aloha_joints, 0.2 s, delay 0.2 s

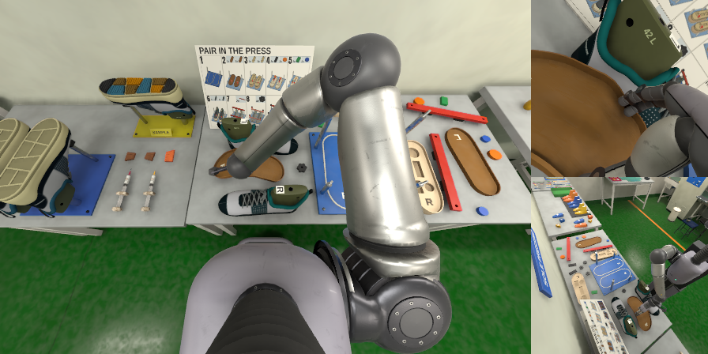R joints 120 -4 44 117 -123 -57 137, 420 70 881, 3 0 -100, 100 -5 3, 78, tips 13 -2 104, 20 89 103, 5 87 106, -9 33 56. Torso joints 794. Base. Head 0 66. Camera 111 0 1443, 41 0 -91, 0 -100 0
[2.087, -0.070, 0.761, 2.038, -2.139, -0.997, 2.390, 0.96, 0.013, -0.002, 0.104, 0.020, 0.089, 0.103, 0.005, 0.087, 0.106, -0.009, 0.033, 0.056, 0.794, 0.000, 0.000, 0.000, 0.000, 1.151]

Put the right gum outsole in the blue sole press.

[2.374, 0.102, 0.908, 2.136, -1.845, -0.952, 2.075, 1.00, 0.013, -0.025, 0.095, 0.020, 0.092, 0.103, 0.004, 0.105, 0.101, -0.009, 0.033, 0.056, 0.794, 0.000, 0.000, 0.000, 0.002, 1.150]
